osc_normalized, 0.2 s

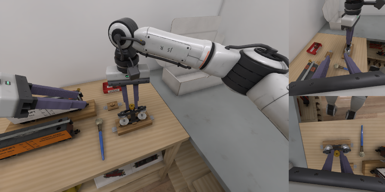R 465 31 125, 0 0 -100, -11 99 0, 23. L 433 205 197, 50 -58 -64, -75 -66 1, 56. Base. Camera 154 -4 452, 75 -4 -67, -5 -100 0

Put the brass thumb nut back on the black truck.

[0.000, -0.002, -0.027, 0.000, 0.000, 0.000, 1.00, 0.000, 0.000, 0.000, 0.000, 0.000, 0.000, 0.12, 0.000, 0.000, 0.000]
